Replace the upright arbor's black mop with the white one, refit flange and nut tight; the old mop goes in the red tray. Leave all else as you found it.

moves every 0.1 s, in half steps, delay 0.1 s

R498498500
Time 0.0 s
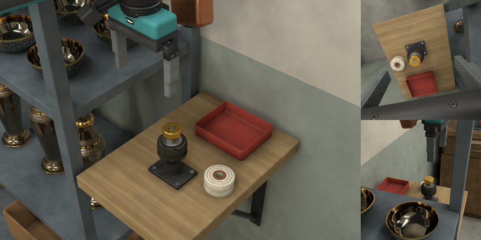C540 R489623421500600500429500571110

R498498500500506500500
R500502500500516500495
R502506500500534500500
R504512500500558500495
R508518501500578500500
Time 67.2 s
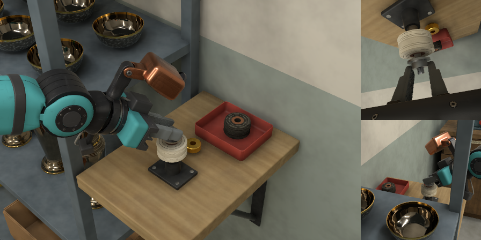C540 R501653423573557538454500589024

R498510498
R498506498
hold
R498500500
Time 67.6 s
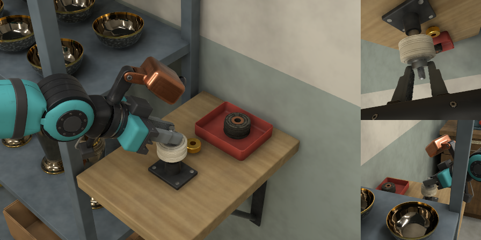C540 R501655423573557538454500589024

hold
hold
R498498500500500500515
hold
hold
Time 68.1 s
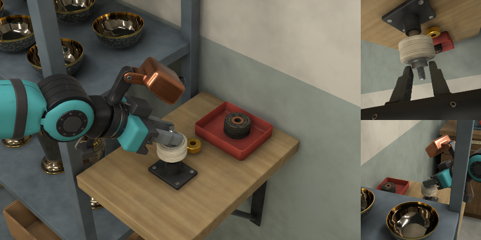C540 R501655423573557538454500589039

hold
R498496498
R498486498498498502500
R498472500495498505500
R498444500491494511500
R498424504486492518507
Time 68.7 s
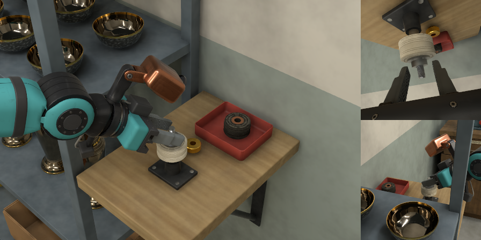C540 R501654423572558538453500588039

R503434512476486531500
R509462525467480542506
R520514537460476552500
R525554543455474555500
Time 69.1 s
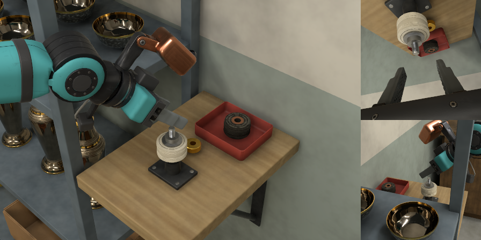C540 R501644424560572535448503585052

R527582545455472557500
R527594545455472557500
R523592543457474555500
R521586541460476552503
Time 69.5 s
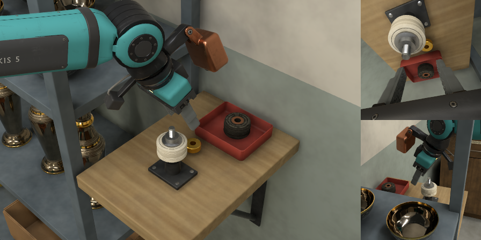C540 R506655432531593521434505575052

R516568532467482540500
R513550524476486529500
R507530513486492518500
R503516508491494511500
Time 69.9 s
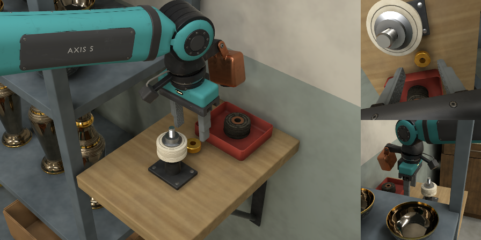C540 R509667437505600504425502566055

R502508504495498505500
hold
hold
R498498500
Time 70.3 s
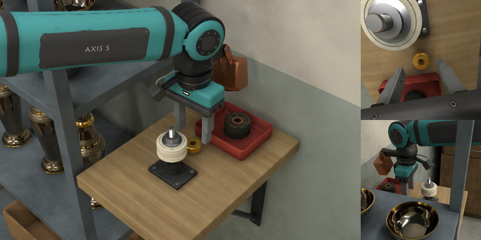C540 R510669438500600500424500565055

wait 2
R498506500500500500497
R498514500500500500494
R496530500
R496542500
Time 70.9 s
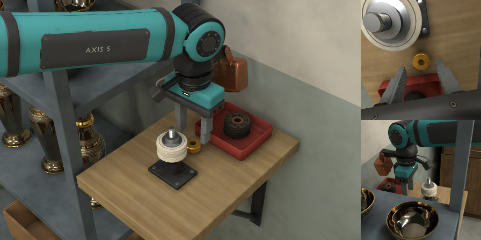C540 R510670438500600500424500565049

R496542500
R498534500
R498522500
R498512500500500500497
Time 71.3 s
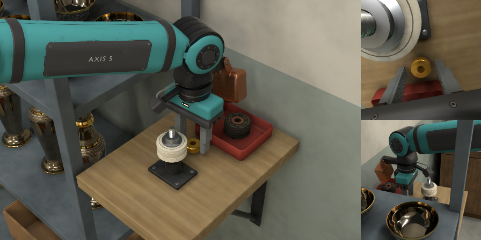C540 R510677438500600500424500565049

hold
hold
R498498500500500500479
hold
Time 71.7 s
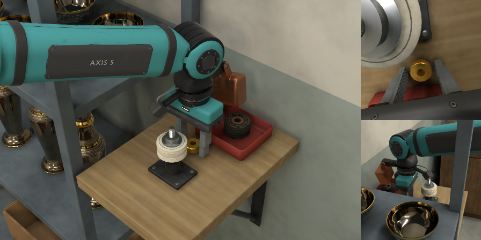C540 R510679438500600500424500565046

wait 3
R498498500500500500490
hold
hold
R498484500
R498466500500498500500
R498432500500494500500
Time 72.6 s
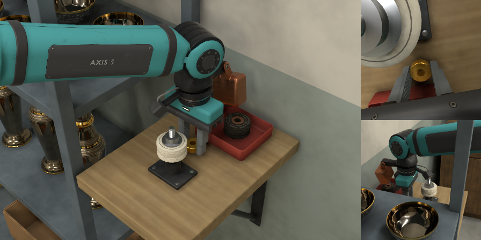C540 R510678439500600500424500565032

R496402498500492500500
R497376496500488500500
R491364489500482500500
R478372467500466500500
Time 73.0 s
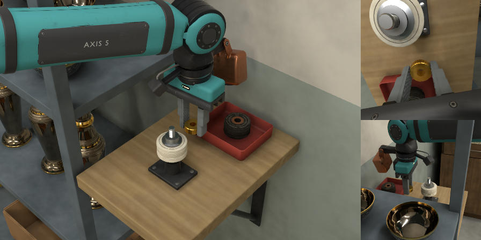C540 R509663438500600500421500561032

R462390443500450500500
R449422423500438500500
R447452417500436500500
R456484432500448500500
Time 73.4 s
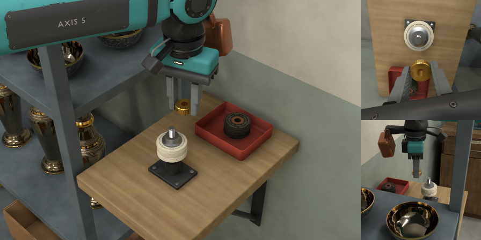C540 R504647430500600500407500537032

R471504454500464500500
R484516478
R493514491
hold
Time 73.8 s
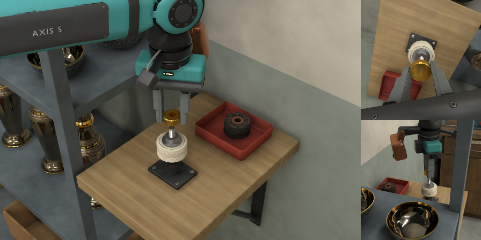C540 R499647422500600500402500518032

R496502498
hold
hold
hold
hold
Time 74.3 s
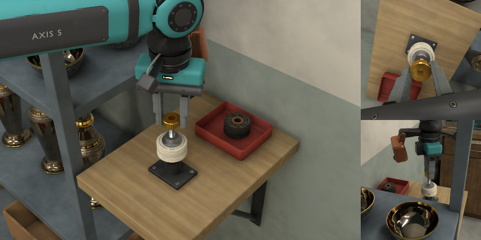C540 R499648422500600500402500518032

R498498500
R498500502
R498504502
R498508500
R498510500
R498510500
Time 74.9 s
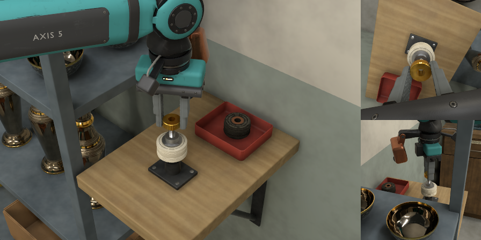C540 R499649422500600500402500518032

R498510500
R498510500
R498510500
R496510500
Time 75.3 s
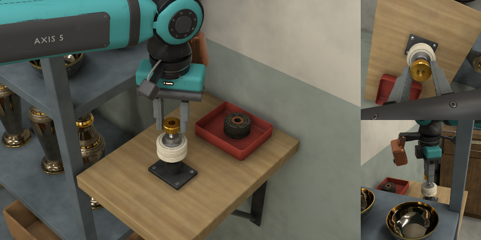C540 R499652422500600500402500518032

hold
hold
hold
R498500498500536500500
R498500498500574500500
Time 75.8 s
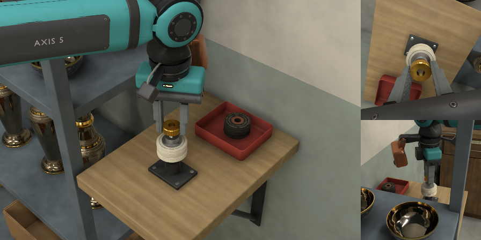C540 R499653422500600500402500518032

R498500498500614500500
R498500500500634500500
R498500500500644500500
R498500500500648500500
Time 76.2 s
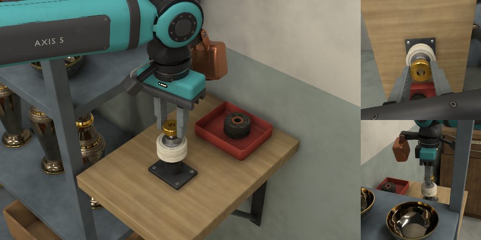C540 R499653422500600500422500563032

R498500500500650500500
R496500500500650500500
R496500500500650500500
R496500500500650500500
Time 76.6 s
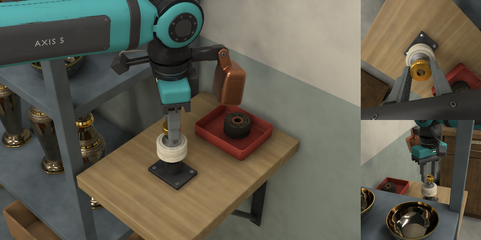C540 R499653422500600500493500600032

R496500500500650500500
R498500500500650500500
R498500502500650500500
R498500502500650500500
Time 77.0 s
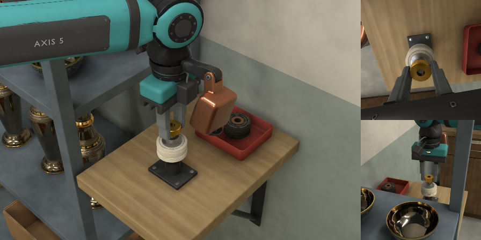C540 R499653422500600500569500572032

R498500502500650500500
R498500502500650500500
R498500502500650500500
R498500502500646500500
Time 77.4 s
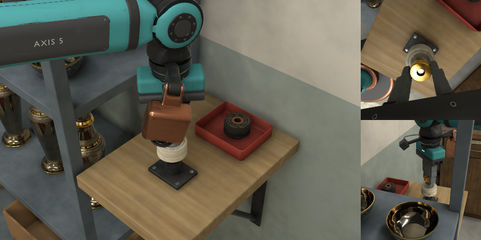C540 R499653422500600500600500497032

R498500502500620500500
R500500502500588500500
R500500502500550500500
R500500502500526500500
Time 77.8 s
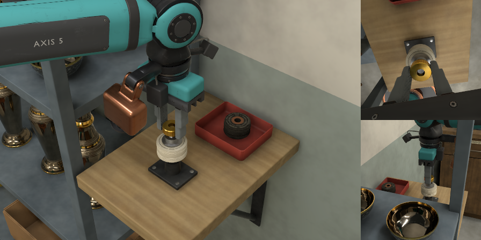C540 R499653422500600500574500433032

hold
hold
hold
hold
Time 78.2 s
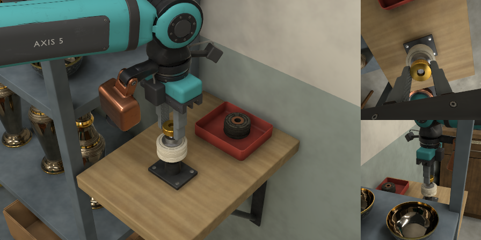C540 R499653422500600500566500425032

R498498500
hold
hold
hold
R498496500
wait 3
R498498500500462500510
R500500502500424500509
R500500502500386500500
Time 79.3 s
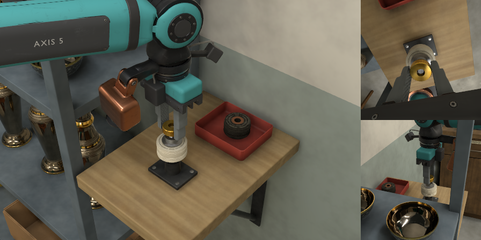C540 R499653422500600500569500427042

R500500502500366500500
R498498500500356498500
R498498500500352498500
R496498500500352498500
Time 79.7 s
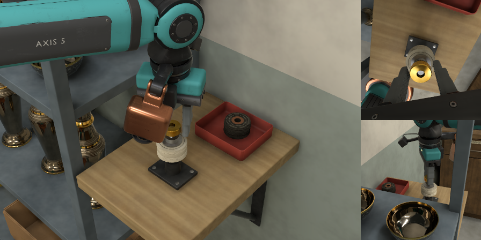C540 R499653422500600500599500487041

R498498500500352500500
R498498500500352500500
R498496498500352500500
R496496498500352500500
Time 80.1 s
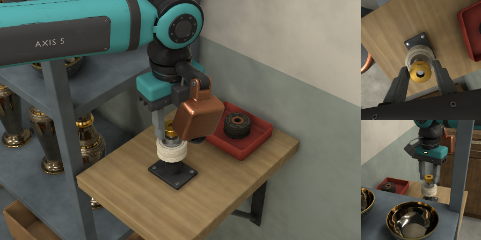C540 R499653422500600500577500564041

R496496498500352498500
R498498500500350498500
R498498500500350500500
R498498500500350500500
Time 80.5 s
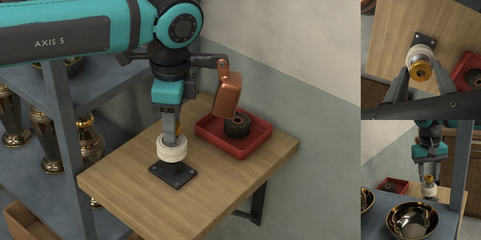C540 R499653422500600500504500600041

R498498500500352500500
R498498500502352500500
R498496500502356500500
R498496500500382500500
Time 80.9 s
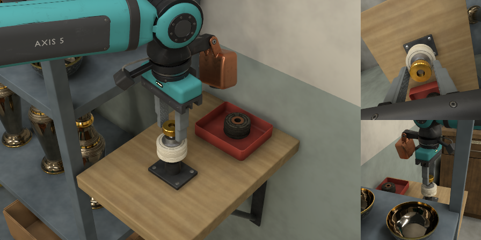C540 R499653422500600500429500570041

R498496498500420500485
R498496498500488500500
R498496498500552500500
R498496500500604500500
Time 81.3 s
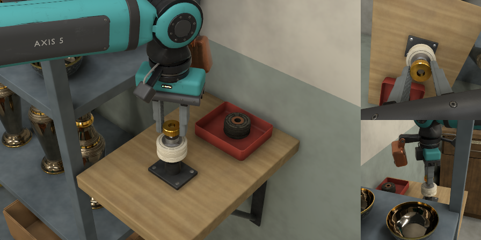C540 R499653422500600500403500525033

R498496500500632500500
R498496500500644500500
R498496500500648500490
R498496500500648500500
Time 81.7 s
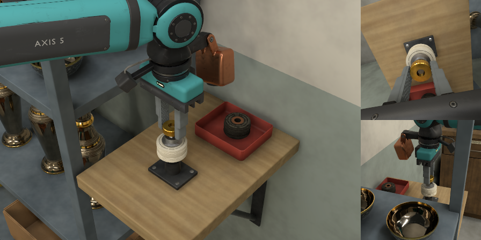C540 R499653422500600500437500578032

R498496500500648500500
R498496500500648500500
R498496500500650500500
R498496500500650500500
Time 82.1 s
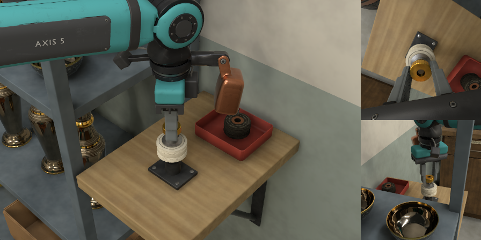C540 R499653422500600500514500599032

R498496500500650500500
R498496500500648500500
R498496500500648500500
R498496500500648500500
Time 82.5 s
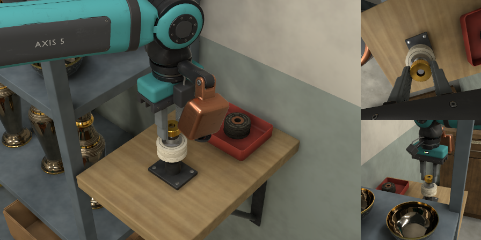C540 R499653422500600500583500555032

R498496502500648500500
R498496502500648500500
R498496502500644500500
R500496502500620500500
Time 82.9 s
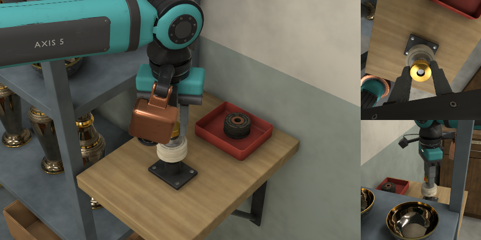C540 R499653422500600500597500476032

R500496500500588500500
R500496500500550500500
hold
hold
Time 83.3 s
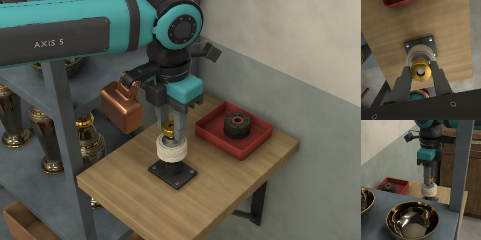C540 R499653422500600500569500428032

hold
hold
R498498500500500500500
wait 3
R498498500500500500500
hold
hold
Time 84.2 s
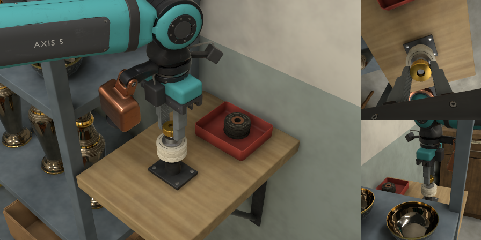C540 R499653422500600500566500425032

hold
R498498500500494500510
R498496500500462500509
R500496500500424500500
R500496500500388500500
R500496500500368500500
